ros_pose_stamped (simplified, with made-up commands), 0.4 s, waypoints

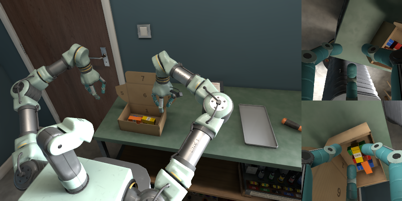R 507 -125 992, 4 7 -100, -59 81 3, 38, tips 0 -27 147, 23 13 147, -24 13 146. L 521 232 1008, 8 -10 -99, 82 -56 12, 36, tips 0 27 146, 23 -13 147, -22 -13 147. Base. Camera -180 -327 1580, 74 28 -61, 29 -95 -9
right_pose: {position: {x: 0.5069, y: -0.1251, z: 0.9918}, orientation: {x: -0.308, y: 0.951, z: 0.026, w: 0.028}}
right_gripper: {position: 0.0384}
right_thumb: {thumb_x: 0.0000, thumb_y: -0.0273, thumb_z: 0.1467}
right_index: {index_x: 0.0235, index_y: 0.0134, index_z: 0.1468}
right_middle: {middle_x: -0.0236, middle_y: 0.0134, middle_z: 0.1464}
left_pose: {position: {x: 0.5208, y: 0.2317, z: 1.0084}, orientation: {x: 0.882, y: 0.467, z: 0.010, w: 0.063}}
left_gripper: {position: 0.0364}
left_thumb: {thumb_x: 0.0000, thumb_y: 0.0269, thumb_z: 0.1465}
left_index: {index_x: 0.0225, index_y: -0.0131, index_z: 0.1467}
left_middle: {middle_x: -0.0222, middle_y: -0.0127, middle_z: 0.1465}
base: {forward: 0.0000, left: 0.0000, turn_left: 0.000}

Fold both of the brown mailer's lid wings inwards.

right_pose: {position: {x: 0.5395, y: -0.1443, z: 1.0235}, orientation: {x: -0.490, y: 0.861, z: 0.054, w: 0.125}}
right_gripper: {position: 0.0388}
right_thumb: {thumb_x: 0.0000, thumb_y: -0.0276, thumb_z: 0.1467}
right_index: {index_x: 0.0231, index_y: 0.0137, index_z: 0.1468}
right_middle: {middle_x: -0.0231, middle_y: 0.0127, middle_z: 0.1469}
left_pose: {position: {x: 0.5655, y: 0.1906, z: 1.0505}, orientation: {x: 0.768, y: 0.610, z: -0.054, w: 0.188}}
left_gripper: {position: 0.0393}
left_thumb: {thumb_x: 0.0000, thumb_y: 0.0280, thumb_z: 0.1464}
left_index: {index_x: 0.0241, index_y: -0.0138, index_z: 0.1467}
left_middle: {middle_x: -0.0238, middle_y: -0.0134, middle_z: 0.1466}
base: {forward: -0.0001, left: 0.0001, turn_left: 0.000}
